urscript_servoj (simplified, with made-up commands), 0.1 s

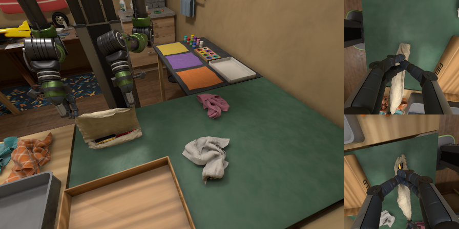R joints -13 -10 122 -12 -73 -162, 449 -158 192, 0 0 -100, -100 9 0, 0, tips 0 -3 144, 12 -1 145, -12 4 148. L joints -28 -5 115 -22 -76 -147, 451 68 181, 0 0 -100, 99 10 0, 0, tips 0 5 144, 12 -3 147, -12 2 145. Torso joints 737. Base. Camera 986 84 600, -69 21 -70, 32 95 -4
right: servoj([-0.2290, -0.1732, 2.1247, -0.2124, -1.2806, -2.8359])
right: rq_move(255)
right: set_thumb([0.000, -0.003, 0.144])
right: set_index([0.012, -0.001, 0.145])
right: set_middle([-0.012, 0.004, 0.148])
left: servoj([-0.4897, -0.0861, 2.0085, -0.3765, -1.3325, -2.5741])
left: rq_move(255)
left: set_thumb([0.000, 0.005, 0.144])
left: set_index([0.012, -0.003, 0.147])
left: set_middle([-0.012, 0.002, 0.145])
set_torso([0.737])
set_base([0.000, 0.000, 0.0000])

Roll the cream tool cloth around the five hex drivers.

right: servoj([-0.2261, -0.1587, 2.1277, -0.2102, -1.2973, -2.8420])
right: set_thumb([0.000, 0.021, 0.129])
right: set_index([0.012, -0.019, 0.134])
right: set_middle([-0.012, -0.020, 0.134])
left: servoj([-0.4825, -0.0747, 2.0101, -0.3723, -1.3432, -2.5850])
left: set_thumb([0.000, -0.020, 0.129])
left: set_index([0.012, 0.019, 0.134])
left: set_middle([-0.012, 0.020, 0.135])
